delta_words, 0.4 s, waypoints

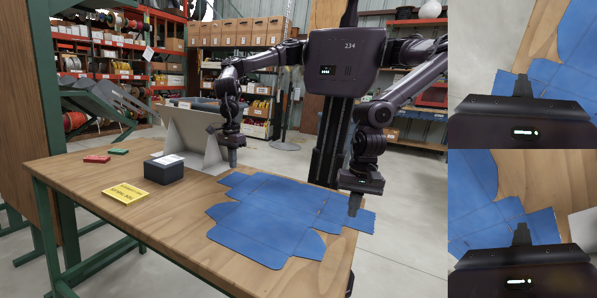R 54 325 874, 12 99 -7, -61 13 78, 0. L 396 361 632, 1 100 0, -96 1 29, 0. Base. Camera 427, 2 29 96, 100 -6 0

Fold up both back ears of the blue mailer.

R left 24 down 62 near 8 tipaway 2 ccw 18 tipleft 7 L left 1 down 28 near 8 cw 16 open 1 B500500500
